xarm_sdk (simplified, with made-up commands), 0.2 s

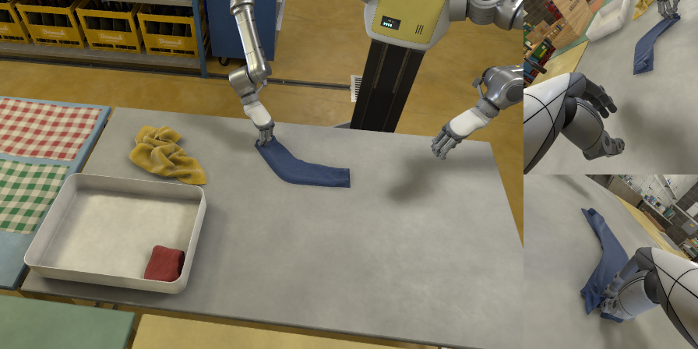R 627 -326 19, 8 10 -99, 56 82 13, 0, tips 17 39 135, 22 53 135, 6 52 136, -11 51 132. L 570 244 176, -1 -1 -100, -76 65 0, 44, tips 14 -21 134, 25 -81 135, 7 -81 135, -11 -82 131. Base. Camera 1540 46 1065, -57 -24 -79, -40 92 1
right.set_servo_cartesian([626.6, -326.0, 18.7, 172.4, 0.6, 145.6])
right.set_gripper_position(0)
right.move_thumb(16.6, 39.3, 135.2)
right.move_index(22.2, 53.3, 135.4)
right.move_middle(6.3, 51.9, 135.6)
right.move_ring(-11.4, 51.4, 131.5)
left.set_servo_cartesian([569.8, 244.3, 175.6, 179.8, -0.6, -130.5])
left.set_gripper_position(358)
left.move_thumb(13.7, -20.9, 134.1)
left.move_index(25.1, -80.7, 135.2)
left.move_middle(6.6, -80.8, 135.2)
left.move_ring(-11.0, -81.5, 131.4)
base.move(0.0, 0.0, 0.0)

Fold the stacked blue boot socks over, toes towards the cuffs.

right.set_servo_cartesian([628.2, -318.5, 32.4, 177.1, 0.4, 147.7])
right.move_thumb(21.2, 78.3, 116.5)
right.move_index(19.1, 32.9, 126.0)
right.move_middle(5.5, 40.3, 129.1)
right.move_ring(-11.5, 51.4, 131.5)
left.set_servo_cartesian([570.0, 243.5, 175.7, 179.8, -0.6, -130.5])
left.set_gripper_position(362)
left.move_thumb(13.2, -20.2, 133.5)
left.move_index(24.9, -81.1, 134.9)
left.move_middle(6.2, -81.0, 134.8)
base.move(0.0, 0.2, 0.0)
